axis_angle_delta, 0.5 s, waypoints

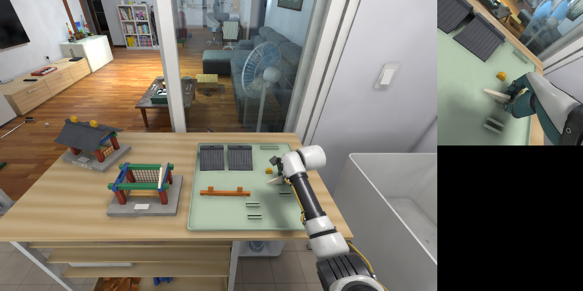R 570 -437 38, 0 0 -100, 97 -26 0, 10, tips 15 34 125, 24 58 126, 6 60 126, -10 40 66, -21 39 59. Base. Camera 93 -29 630, 77 -22 -60, -27 -96 1

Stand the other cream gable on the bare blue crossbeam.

position: -0.1 0.0 -0.1; gripper: 0.0; thumb: 0.0 0.6 -0.1; index: 0.0 -0.5 -0.1; middle: 0.0 -0.7 0.0; ring: 0.0 0.0 0.0; little: 0.0 0.0 0.0
base: 0.0 0.0 0.0
